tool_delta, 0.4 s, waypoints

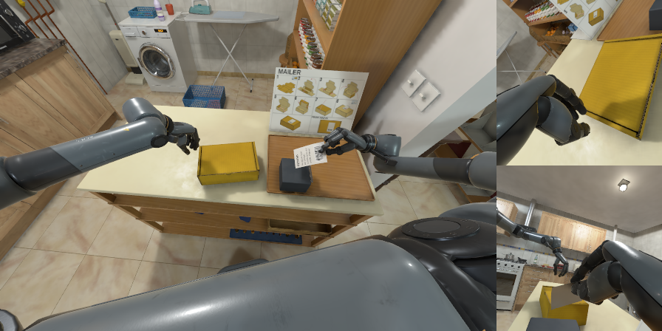R 260 441 373, -84 50 -19, -54 -76 37, 0, tips 17 42 123, 24 52 124, 6 45 64, -14 43 57. L -221 482 417, -6 99 -10, -50 -11 -86, 14, tips 17 -31 124, 25 -62 125, 6 -62 125, -14 -62 121. Base. Head -12 55. Camera 1477, 0 82 57, 100 0 0

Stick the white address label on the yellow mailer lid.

R477544535481482518500t502508498i499492497m500500499r500500500 Lt500500500i500499500m500499500r500500500 B500500500 E499499
